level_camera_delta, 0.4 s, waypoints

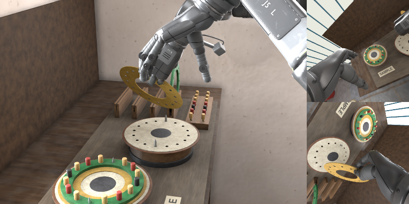R 13 342 989, -21 64 74, -55 55 -63, 0, tips 15 40 124, 23 50 126, 6 52 124, -10 42 56, -22 42 51. L 44 226 681, 0 100 0, 98 0 -21, 96, tips 15 12 123, 21 -106 124, 4 -106 125, -13 -107 122, -28 -104 102. Base. Camera 620, 0 39 92, 100 0 0

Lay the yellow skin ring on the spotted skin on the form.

R536542483535461493500t506533482i494481490m499486492r499500501l500500500 L500500500 B500500500
